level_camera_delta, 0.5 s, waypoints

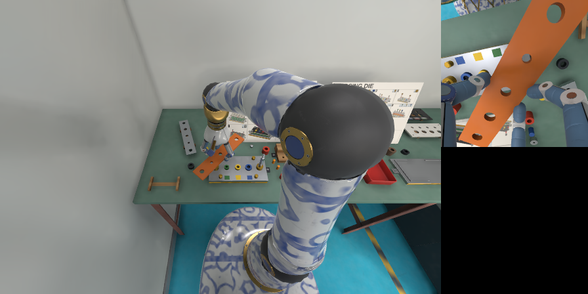R -10 524 382, 1 100 -1, -75 1 66, 44, tips 0 -42 147, 16 17 143, -15 17 142. Base. Camera 687, 0 79 61, 100 0 0

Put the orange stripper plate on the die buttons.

R568492520501568499485t500526492i490486493m508484493 B500500500
